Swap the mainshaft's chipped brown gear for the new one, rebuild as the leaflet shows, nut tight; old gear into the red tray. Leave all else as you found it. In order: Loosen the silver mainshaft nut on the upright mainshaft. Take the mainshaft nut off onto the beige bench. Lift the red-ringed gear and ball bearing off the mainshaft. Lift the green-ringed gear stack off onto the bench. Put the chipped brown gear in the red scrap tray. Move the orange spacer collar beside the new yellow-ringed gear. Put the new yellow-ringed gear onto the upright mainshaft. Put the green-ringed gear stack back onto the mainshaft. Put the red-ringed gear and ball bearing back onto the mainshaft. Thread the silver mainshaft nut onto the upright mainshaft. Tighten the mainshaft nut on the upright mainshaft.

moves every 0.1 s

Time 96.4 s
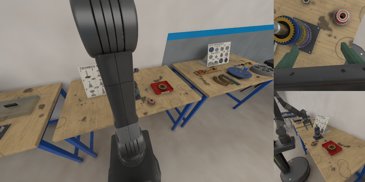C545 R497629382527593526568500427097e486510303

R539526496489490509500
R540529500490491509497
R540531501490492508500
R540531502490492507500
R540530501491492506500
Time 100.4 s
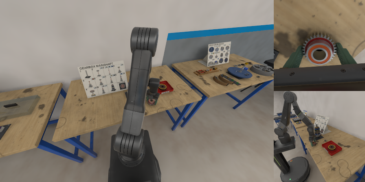C545 R534670382500600500584500447073e508530348

R500489499
R500479499
R499469499
R499462499
R498459500500496500500
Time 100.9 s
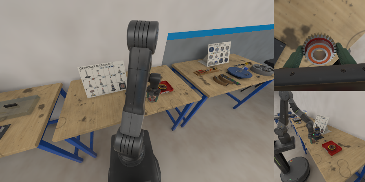C545 R534657382500600500585500447073e506524339

R496460501500491500500
R492461503500486500500
R488462505500482500500
R485464507500481500500
R484467508500481500500
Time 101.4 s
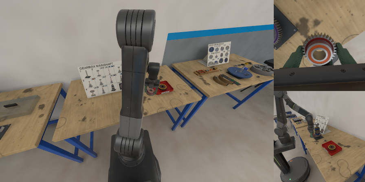C545 R529638385500600500596500474073e500516325

R483469509500481500500
R482471508500481500500
R481473509501481500500
R480474509501481500500
R480475510500481500500
